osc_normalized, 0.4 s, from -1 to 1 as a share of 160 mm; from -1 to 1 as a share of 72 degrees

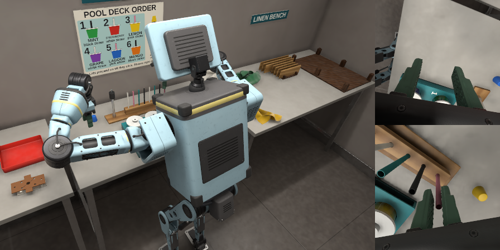R 586 -161 141, 1 -1 -100, 71 -70 1, 13. L 331 409 265, 0 0 -100, 100 6 0, 46. Base. Camera -671 648 1086, 59 -49 -64, -58 -81 9

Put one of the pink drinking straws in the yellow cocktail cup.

[-0.001, 0.001, 0.028, 0.000, 0.000, 0.000, 1.00, 0.000, 0.000, 0.000, 0.000, 0.000, 0.000, 0.16, 0.000, 0.000, 0.000]
